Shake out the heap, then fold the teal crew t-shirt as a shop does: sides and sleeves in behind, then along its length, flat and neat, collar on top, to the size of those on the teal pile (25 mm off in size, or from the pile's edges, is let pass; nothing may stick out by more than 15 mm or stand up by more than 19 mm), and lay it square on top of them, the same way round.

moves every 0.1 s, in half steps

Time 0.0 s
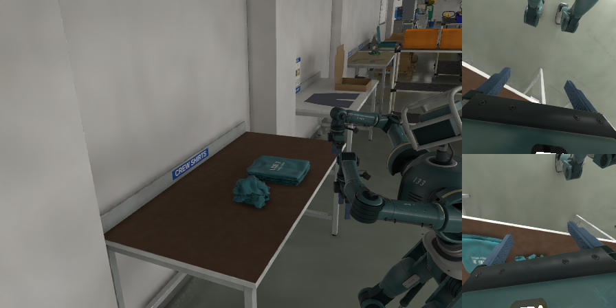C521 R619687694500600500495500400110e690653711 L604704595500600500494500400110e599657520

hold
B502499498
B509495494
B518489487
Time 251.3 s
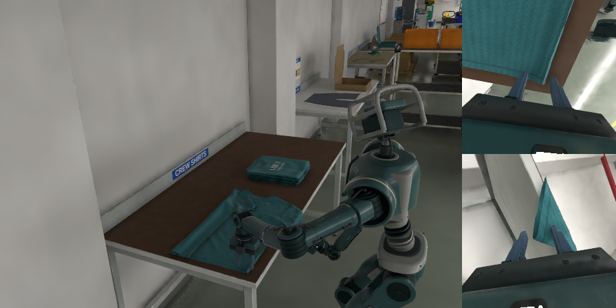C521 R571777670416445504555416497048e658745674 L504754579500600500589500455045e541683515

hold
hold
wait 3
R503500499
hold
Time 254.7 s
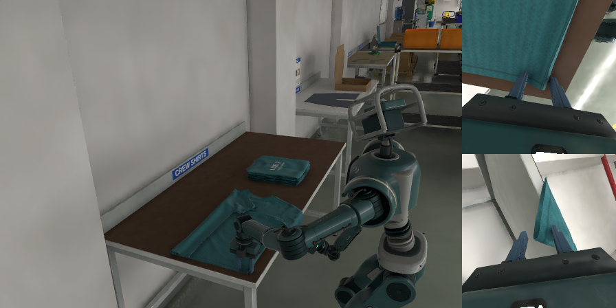C521 R571777670416445504555416497048e658745674 L503759580499600500589501455044e541685516

R500498500500500500494 L500506500498500499494
R500496500500500500487 L497506501498500499488
R502494501
R503494499500500500493 L500504500501500498493
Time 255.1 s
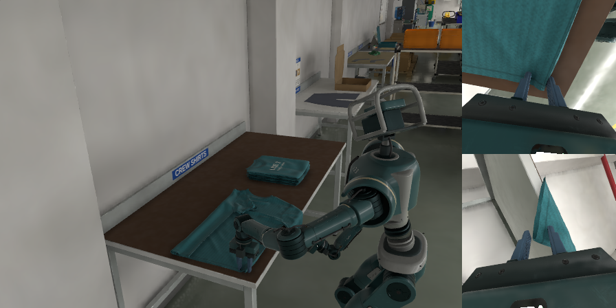C521 R571776670416445504555416497031e659745675 L503759580499600500589501455029e541685517

R503494499
R502494501500500500492 L499504502499500497494
R502494501 L497504501
R502496501500500500493 L497502501499502497493
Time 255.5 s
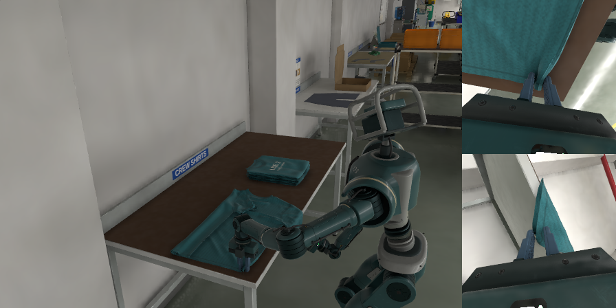C521 R572775670416445504555416497016e661744676 L502758580499600500589500455016e540686518

R502496501 L497502501
R504494501500500500496 L497502501500500500495
R504494501
R506496500500500500495 L501502498500500500495
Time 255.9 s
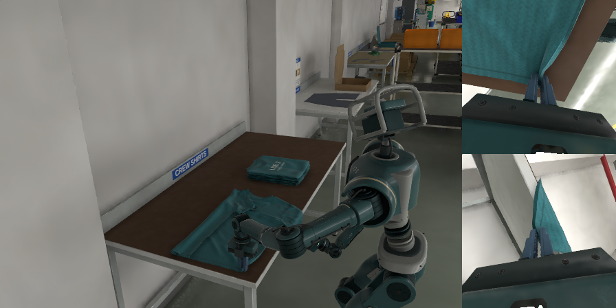C521 R572774670416445504555416497004e662744677 L501758581499600500589501455005e540686518

R506498500
R506498500
R504498499
hold
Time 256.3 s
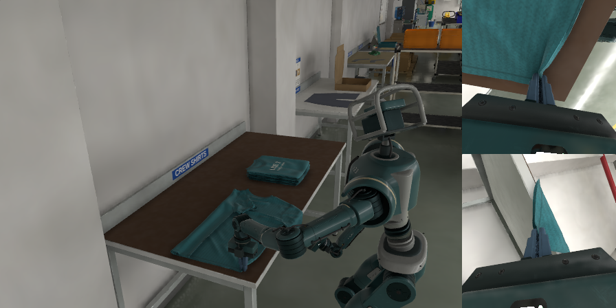C521 R574774670416445504555416497003e664744677 L502758581499600500589501455004e540686518

R500500500
L500502500
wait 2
R503496499501494490500
R505494497502486480500 L500500500
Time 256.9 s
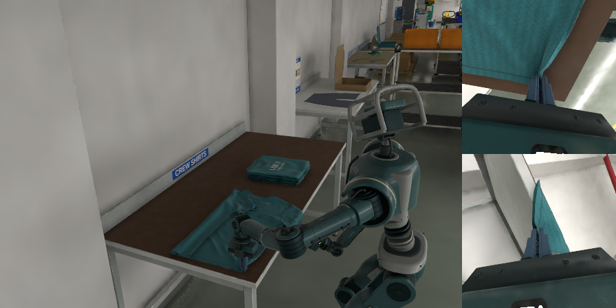C521 R574773670414449501551414498003e665743679 L502758581499600500589501455004e540686518

R508492496503482476500
R508492494503482476500 L500498500
R508492494503482476500
R510494495503482478500 L500496500
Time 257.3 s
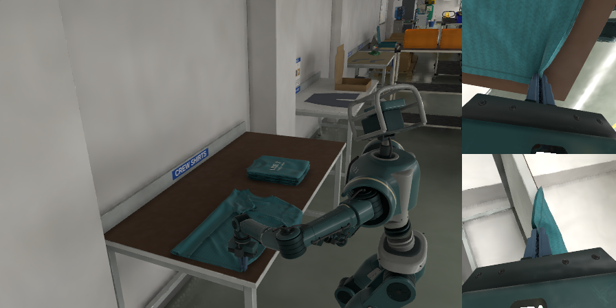C521 R576772669407466489534406502003e675737690 L502758581500600500589500455004e540685518

R510494495503484478500
R510494495503484476500
R510492495503482476500 L498498499
R510492495503484478500 L497496501
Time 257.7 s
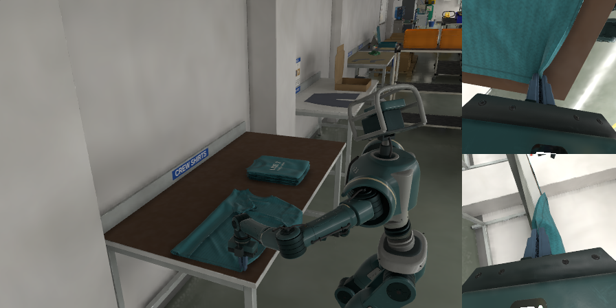C521 R578770668404482476517402503003e680729699 L501758581500600500589500455004e540685518

R506492495503490478500
R503492497505496478500
R503492499505500478500 L500498500
R503492499507500479500
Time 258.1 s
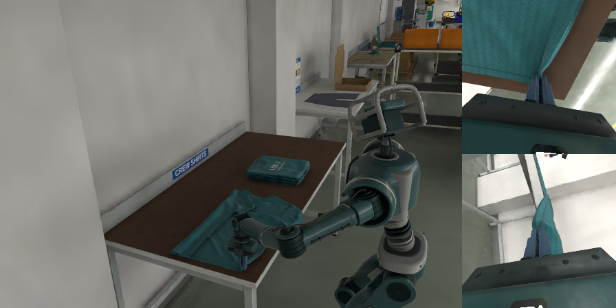C521 R578769667404499474501400501003e684722705 L501757581500600500589500455004e540685518

R501492498507500477500
R501492498505500477500 L497498501
R503492497505500478500
R503492497507500479500
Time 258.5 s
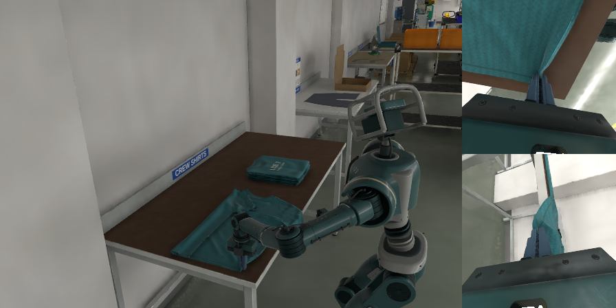C521 R579767667405516474485401496003e689718706 L501757581500600500589500455004e540685518

R503492499507500479500 L500498500
R501490496507498479500
R502488494505498478500 L500498500
R504488495505498478500
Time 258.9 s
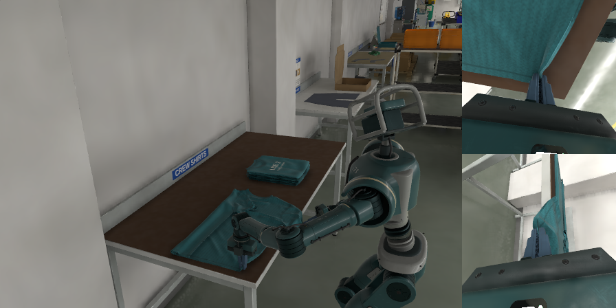C521 R579765666408530474471405492003e697722698 L501757581500600500589500455004e540685518

R508494500507500479500 L500498500
R507496504509502478500e514542414 L497498501
R505496504507502477500e499532437
R504494501507502477500 L499498502
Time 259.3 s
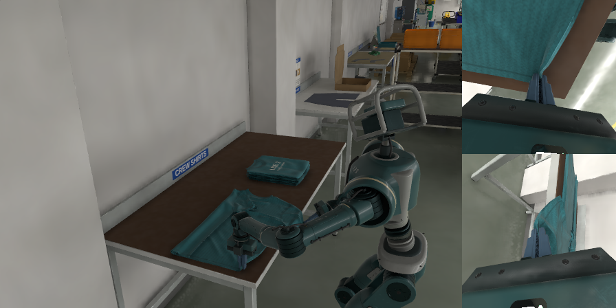C521 R580763666415547477454412487003e702731679 L501756581500600500589500455004e540685518

R504492499507500477500
R504492499505500478500
R504490501505500478500 L500498500
R504492499505500478500
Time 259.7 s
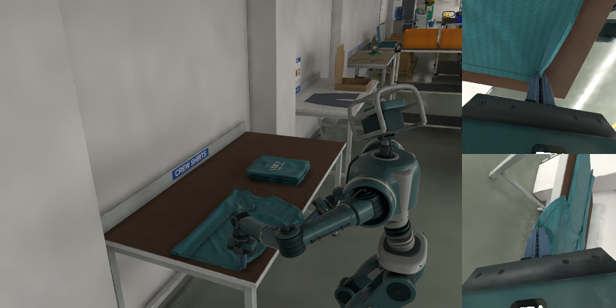C521 R581761666424561479441421484003e698734676 L501756581499600500589500455004e540685519

R504492499507500477500 L498498499
R505490497507500477500 L498498499
R502484501505504478500 L497496501
R497478501502510480500 L497494503
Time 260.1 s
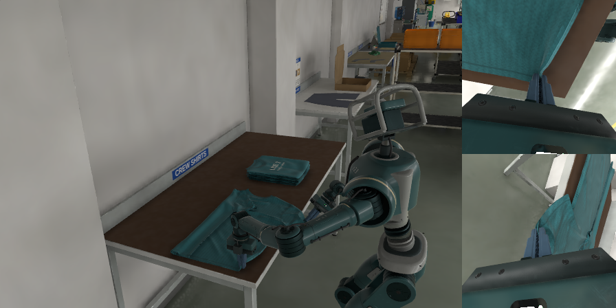C521 R582759666433572482430431482003e691737678 L500755581500600500589500455004e540684519

R497476501502512480500e449522496 L497494503
R497476501504512480500e444522497 L497494501
R497474501504512480500 L497494501
R497474501504510480500 L497494501
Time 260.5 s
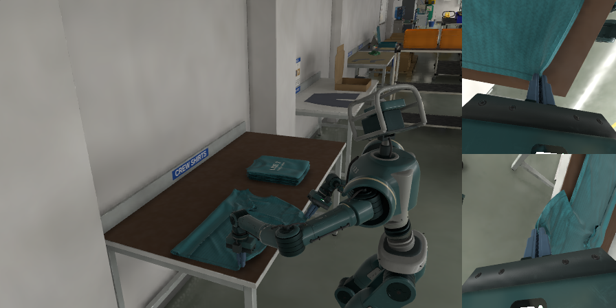C521 R581753667444583491418444488003e679741678 L500754582499600500589500455004e539684519

R497474501502510480500e434504523 L497494501
R497476501502510480500e434494538 L497492501
R497476501504510480500e432488544 L495492503
R497478501503510482500e436486538 L495494503
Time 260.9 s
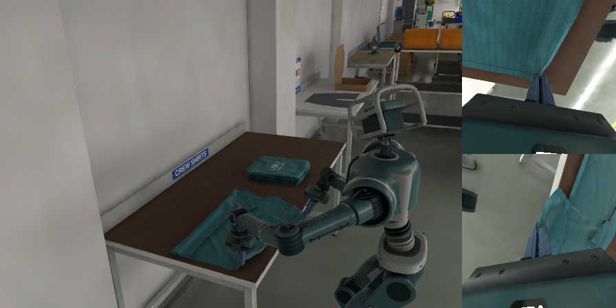C521 R580747667456590497410456493003e665741684 L499752582500600500589500455004e539684519

R497484501502508488500e459490523
Re485496508 L500498500
hold
hold
hold
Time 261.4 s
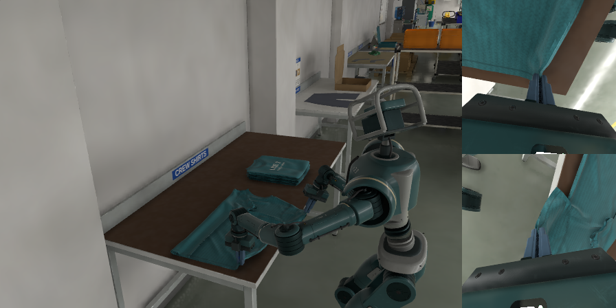C521 R580746667459591498409459495003e660739687 L499752582499600500589500455004e539683520

R492484504499504496500e470492516 L497496501
R485466508499508491500e440480529 L495494503
R480458510500512487500e428472536 L492492504
R480460510500512487500e432460544 L492492504
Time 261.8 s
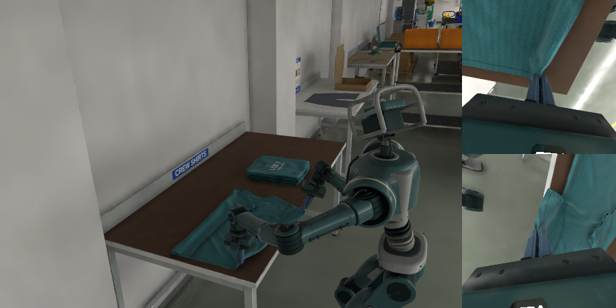C521 R577740668464593500407464500003e650736692 L498751583500600500589500455004e539683520

R480460510499512489500e439442561 L495492503
R480460510499512489500e445428569 L495492503
R480458510500512487500e447422563 L493492502
R480460510498510487500e451426550 L492492504
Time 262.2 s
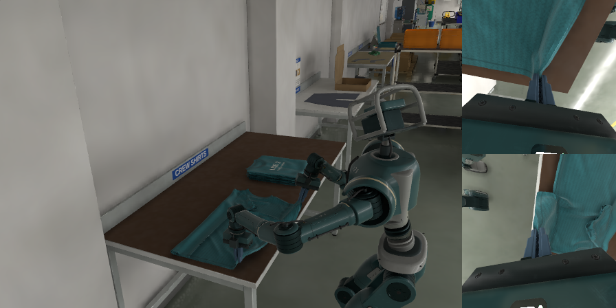C521 R573732671473596503404473509003e638722705 L497749583500600500589500455004e538683521

R475462513497510491500e458436535 L492492504
R470464516498510493500e462448522 L492492506
R465466516498510493500e462452513 L490492505
R465468516498508493500e465454510 L490494505
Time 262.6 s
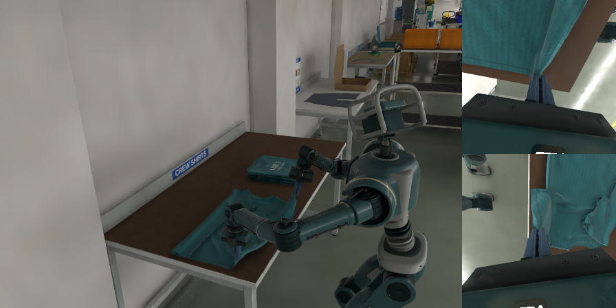C521 R567724674480598503404479516003e629710711 L495747584499600500589500455004e538682523

R465468516498508493500e466454508 L491494503
R465466516500510494500e468452509 L490494505
R465466516500510494500e470450507 L490492505
R465468516497508495500e475450507 L490492505
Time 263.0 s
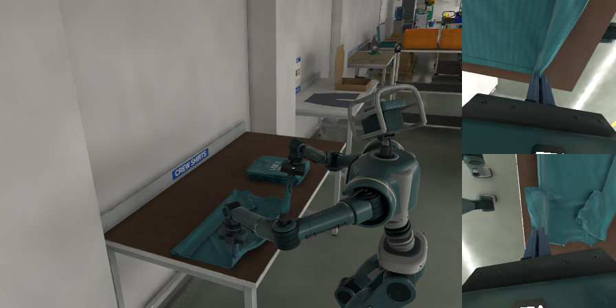C521 R559717678485599504404485523003e622699712 L493746585500600500589500455004e537682525

R463476518497508495500e477452505 L490494505
R460484521499508496500e477456501 L488498505
R458486520499506496500e479456500 L487498507
R458486520499506496500e480456498 L487496507
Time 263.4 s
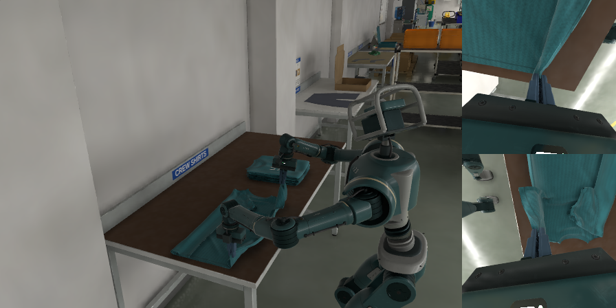C521 R551713682489599503405489528003e617689713 L490745586500600500589500455004e536681527

R458486520499508497500e478458495 L489496507
R458486520499508497500e479458493 L488498505
R459486518497506495500e480456491 L487498507
R461486517497506495500e480456490 L487496507
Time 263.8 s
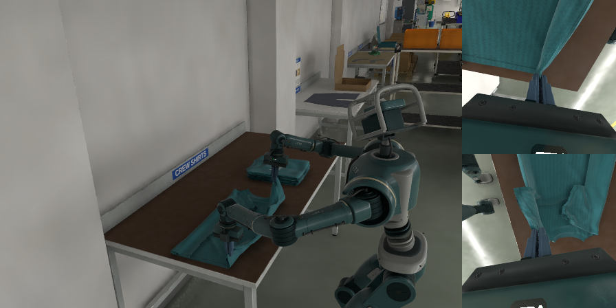C521 R543711686492600503406492533003e612680711 L488745588500600500589500455004e535681530

R477492514
hold
R500500500
hold
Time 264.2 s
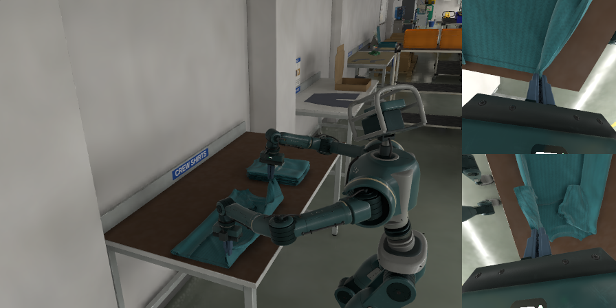C521 R539709688494600502407493535003e610677710 L487744588499600500589501455004e535681531

hold
hold
hold
hold
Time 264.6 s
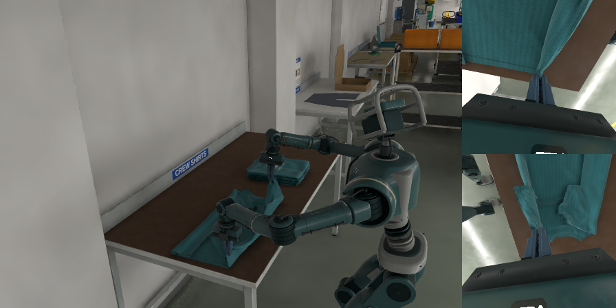C521 R539709688494600502407493535003e610677710 L487744588499600500589501455004e535681531

B501500500
R503500499 L503500499 B502500500
R505500497 L505500497 B503500500
R507500498 L508500496 B504500500
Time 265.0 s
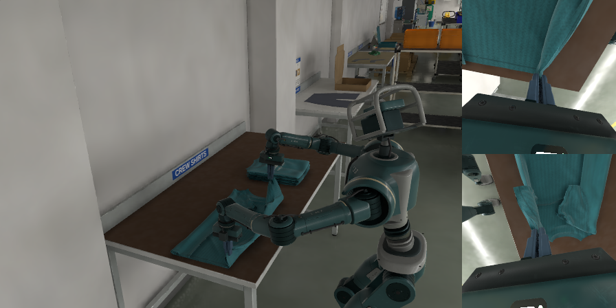C521 R539709688494600502407493535003e610677711 L487744588499600500589501455004e535681530

R509500497 L508500494 B505500500
R512500495 L510502495 B506500500
R513500493 L512500495 B507500500
R515500492 L514500494 B508500500
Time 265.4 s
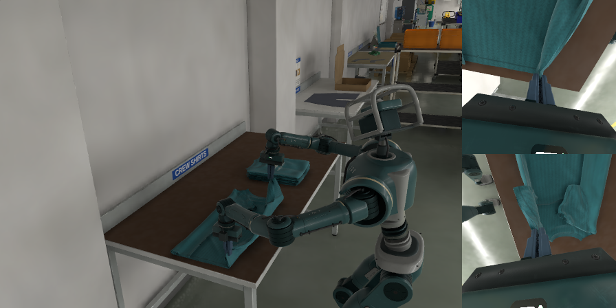C521 R539709688493600502407493535003e609677713 L487744588499600500589501455004e533681529

R515500492 L518500491 B509500500
R518500491 L519500491501500498500 B510500500
R520500490 L519500491 B511500500
R522500490 L520500490 B512500500
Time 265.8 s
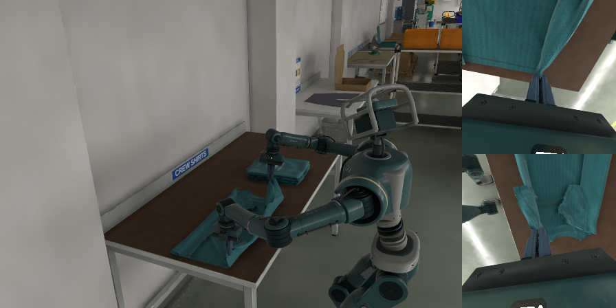C521 R539709688493600502407493535003e607678716 L487744588500600500589500455004e530681527

R522500490 L523500488 B513500500
R524502489 L523500486 B514500500
R527502488 L525500487 B514500500
R527500488 L527500488 B515501500
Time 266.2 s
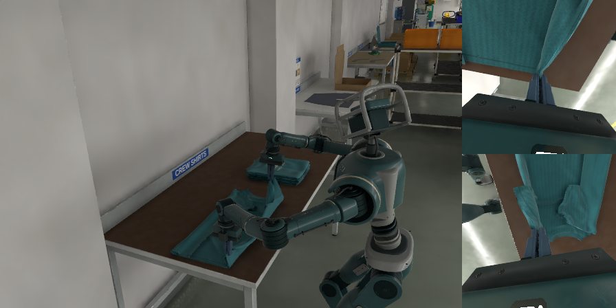C521 R539709688493600502407493535003e605679721 L487744588500600500589500455004e527681525

R527500488 L529500488 B515501500
R528500486 L528500486 B516500500
R529500486500500500500 L529500486 B516500500
R531500487 L529500486 B517500500
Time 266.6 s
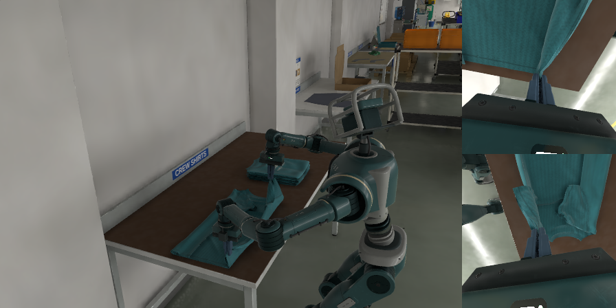C521 R539709688493600502407493535003e601680725 L487744588500600500589500455004e523681523

R530500484 L530500484 B517500500
R530500484 L530500484 B517500500
R531502487 L530500484 B517500499
R532502485 L532500485 B518500499
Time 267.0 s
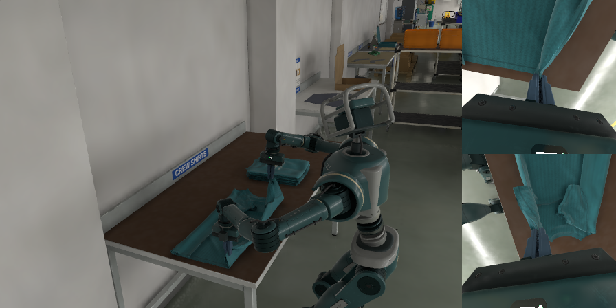C521 R539709688493600502407493535003e598681730 L487744588500600500589500455004e520680521

R530500484 L532500485 B518500500
R529500486 L529500486 B518500500
R529500486 L529500486 B517500500
R529500486 L529500486 B516500500
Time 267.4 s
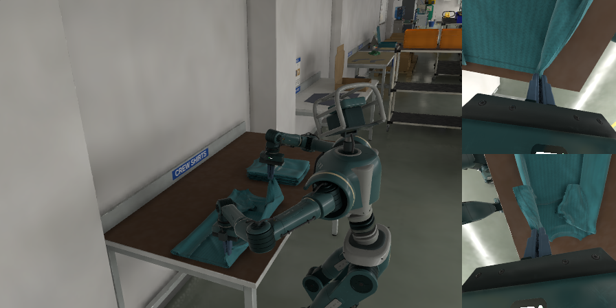C521 R539709688493600502407493535003e593681735 L486744589500600500589500455004e516680520

R529500486 L529500486 B516500500
R530500484 L530500484e515492480 B516501500
R528500486 L528500486e514492481 B516501500
R527500488 L526500485e514494483 B515500500
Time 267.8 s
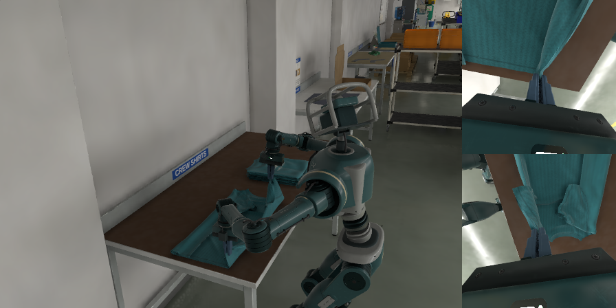C521 R539709688493600502407493535003e589682739 L486744588500600500589500455004e513678518

R527502488502500501500 L525502487e514496483 B515500500
R524502489 L526500489e510492488 B514500500
R523500488 L524500489e510492488 B513500500
R522500490 L520500490e513500485 B512500500
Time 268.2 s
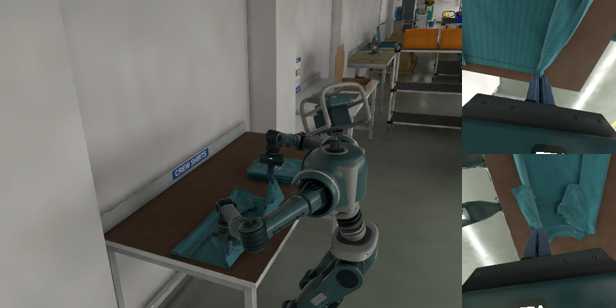C521 R538709688493600502407492535003e585682742 L486744588500600500589500455004e510677518

R521500492 L520500490e512500489 B512500500
R518500491 L520500490 B511500500
R516500490 L517500493 B510500500
R515500492 L515500492 B508500500
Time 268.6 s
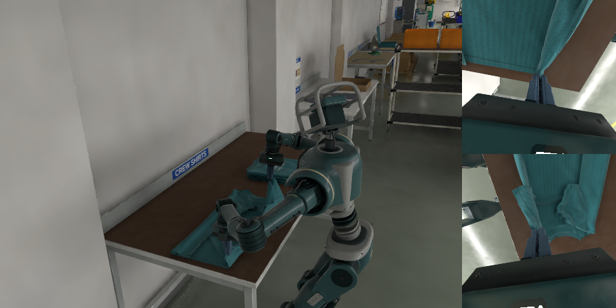C521 R538709688493600502407493535003e582682745 L486744589500600500589500455004e508677517

R514500494 L513500493 B507500500
R512500495 L512500495 B506500500
R510500495 L510500495 B506500500
R508500496 L508500496 B505500500
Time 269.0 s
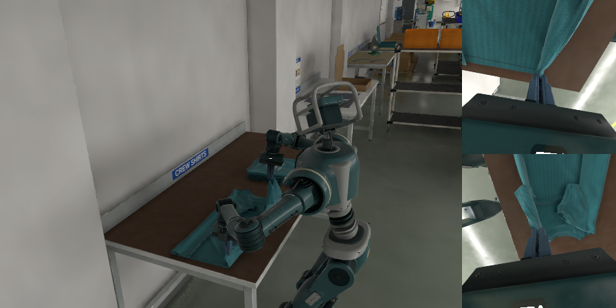C521 R538709688493600502407493535003e580682746 L486744589500600500589500455004e507676517

R505500497 L505500497
L503500497 B502500500
L503500499
R500500500
